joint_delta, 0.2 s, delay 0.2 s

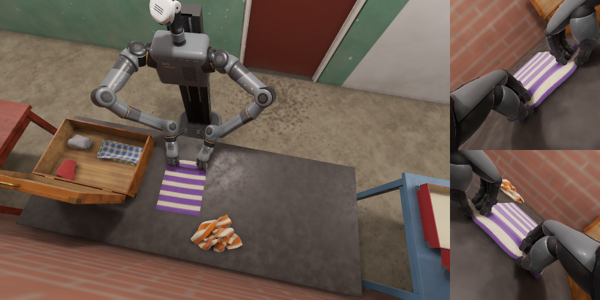R joints 83 41 -124 114 0 -65 132, 514 -11 783, 28 5 -96, 95 15 29, 14, tips 17 29 124, 25 59 125, 6 60 125, -14 60 121. L joints 62 70 -110 116 -24 -44 120, 518 137 784, 30 -9 -95, -91 26 -31, 10, tips 17 -32 124, 25 -58 125, 6 -58 126, -14 -57 121. Torso joints 620. Base. Camera 930 286 1999, -39 -1 -92, -9 100 3

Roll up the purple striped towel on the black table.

R497498499493502505500486t500504499i499490499m500494499r501492500 L499497499494502503500490t500495499i499510499m500503499r501509500 B500500500
